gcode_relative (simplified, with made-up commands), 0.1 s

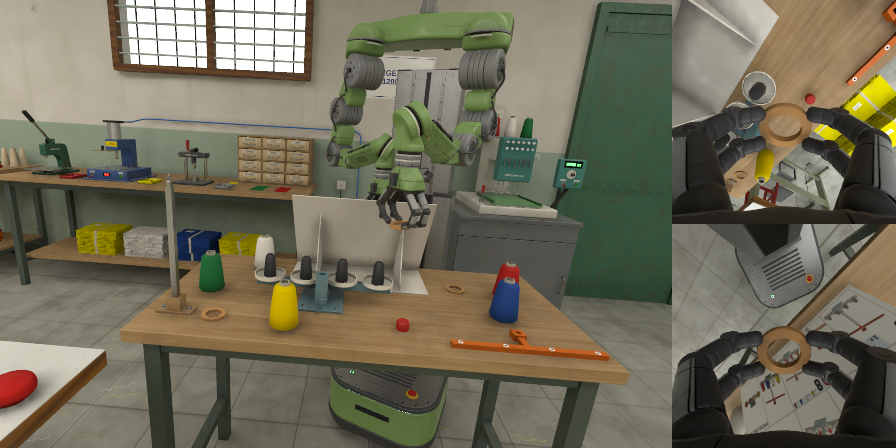R 169 -59 158, -1 1 -100, 39 92 0, 41, tips 19 -28 131, 18 30 130, -18 27 130, -18 -29 130. L 488 108 232, 0 0 -100, 49 87 0, 40, tips 19 29 131, 18 -26 130, -18 -27 130, -18 28 130. Base. Camera 1334 344 452, -87 -43 -25, -45 89 6

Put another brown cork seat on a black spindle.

T1 G91 G1 X19.3 Y-12.6 Z14.8 A0.0 B0.2 C-0.5 S27.0
T2 G91 G1 X0.3 Y-9.8 Z-7.3 A0.1 B-0.2 C-1.4 S24.7
